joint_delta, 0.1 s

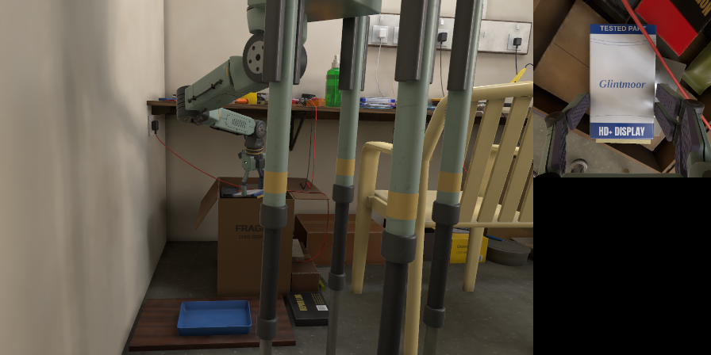R joints 3 74 100 80 110 70 -80, 645 -436 429, 9 -13 -99, -14 -98 12, 84. Torso joints 444. Camera -339 730 764, 61 -77 -18, -78 -62 3

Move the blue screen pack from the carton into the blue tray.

R497504498506498504499490
